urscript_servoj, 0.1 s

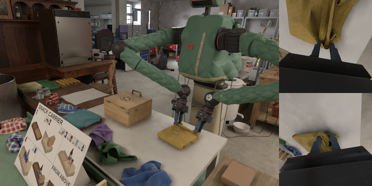R joints 84 6 -127 124 -145 70 49, 460 151 31, 38 20 -90, -92 7 -38, 31. L joints 70 70 -119 140 19 -62 4, 458 294 37, 42 -6 -91, -91 -5 -42, 30. Torso joints 786. Camera 1325 798 616, -60 -72 -35, -77 63 2
servoj([1.4718, 0.1014, -2.2082, 2.1567, -2.5278, 1.2247, 0.8542]) # right
rq_move(184) # right
servoj([1.2242, 1.2290, -2.0786, 2.4411, 0.3266, -1.0880, 0.0777]) # left
rq_move(186) # left
set_torso([0.786])

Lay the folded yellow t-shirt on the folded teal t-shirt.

servoj([1.4821, 0.1092, -2.1958, 2.1747, -2.5052, 1.2150, 0.8438]) # right
rq_move(152) # right
servoj([1.2382, 1.2366, -2.0756, 2.4616, 0.3643, -1.1051, 0.0611]) # left
rq_move(154) # left
